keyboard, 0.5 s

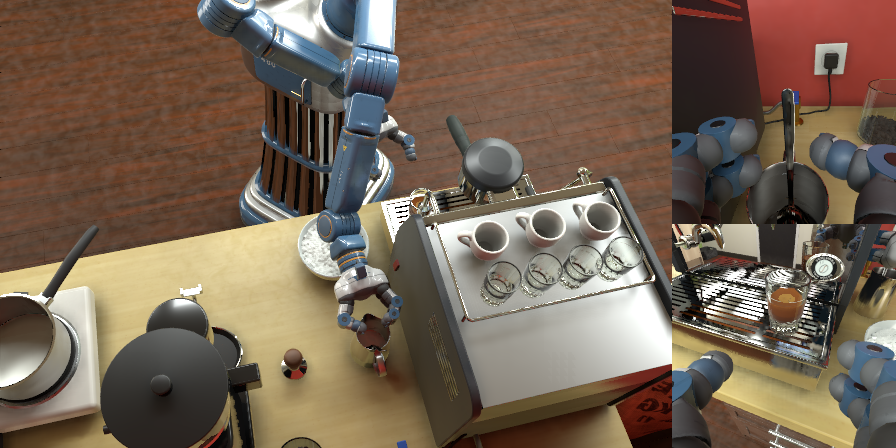R 157 1229 794, 49 34 -81, -86 0 -52, 74, tips 0 -49 116, 15 47 118, -16 47 118. L 107 1209 405, 33 10 -94, -95 0 -33, 33, tips 0 29 108, 15 -27 109, -15 -27 109. Camera 1357, 2 89 46, 100 -3 0

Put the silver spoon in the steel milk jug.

L> a11 r13 w30
